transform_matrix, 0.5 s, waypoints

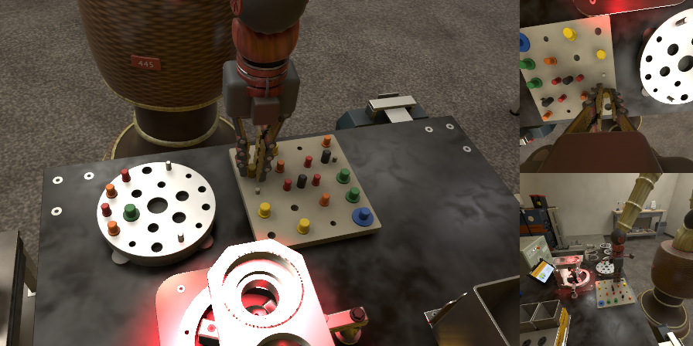R 474 249 41, 0 0 -100, 29 -96 0, 12. Base. Camera 920 265 547, -65 0 -76, -10 99 8
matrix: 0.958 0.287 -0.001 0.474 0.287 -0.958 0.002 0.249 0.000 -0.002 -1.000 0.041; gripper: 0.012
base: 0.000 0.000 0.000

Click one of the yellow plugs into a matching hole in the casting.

matrix: 0.958 0.287 -0.001 0.477 0.287 -0.958 0.002 0.242 0.000 -0.002 -1.000 0.089; gripper: 0.000
